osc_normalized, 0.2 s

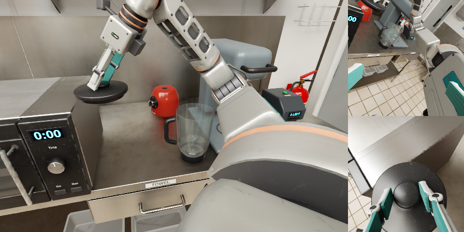R 540 -403 1253, 56 20 -80, 33 -94 0, 50. L 366 73 1261, -21 -94 -27, -91 8 41, 144. Camera 94 -77 1411, 47 -75 -47, -85 -53 0

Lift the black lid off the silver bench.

[0.161, 0.160, 0.152, 0.008, 0.004, 0.069, 0.65, 0.000, 0.000, 0.000, 0.000, 0.000, 0.000, -1.00]
